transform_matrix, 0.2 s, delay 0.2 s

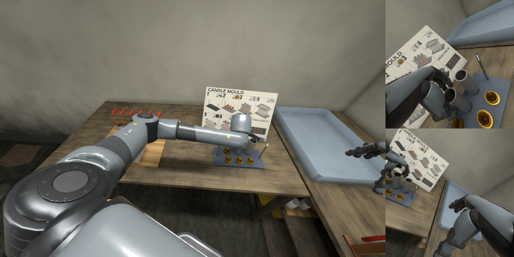R 515 -329 298, 0 -1 -100, 99 15 -1, 96, tips 17 -13 122, 29 106 123, 6 107 125, -18 107 121. L 631 6 123, 1 -1 -100, -99 13 -1, 49, tips 16 -14 123, 27 -80 125, 6 -79 125, -13 -40 63. Base. Head 27 45. Camera 123 37 646, 63 32 -70, 46 -89 0
right matrix: -0.148 0.989 -0.004 0.515 0.989 0.148 -0.011 -0.329 -0.010 -0.006 -1.000 0.298; gripper: 0.096; thumb: 0.017 -0.013 0.122; index: 0.029 0.106 0.123; middle: 0.006 0.107 0.125; ring: -0.018 0.107 0.121
left matrix: -0.130 -0.991 0.012 0.631 -0.991 0.130 -0.013 0.006 0.011 -0.013 -1.000 0.123; gripper: 0.049; thumb: 0.016 -0.014 0.123; index: 0.027 -0.080 0.125; middle: 0.006 -0.079 0.125; ring: -0.013 -0.040 0.063
base: 0.000 0.000 0.000
head: 0.473 0.779

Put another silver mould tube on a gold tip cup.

right index: 0.029 0.106 0.124
left matrix: -0.131 -0.991 0.012 0.631 -0.991 0.130 -0.013 0.007 0.011 -0.014 -1.000 0.139; middle: 0.006 -0.078 0.124; ring: -0.013 -0.040 0.066
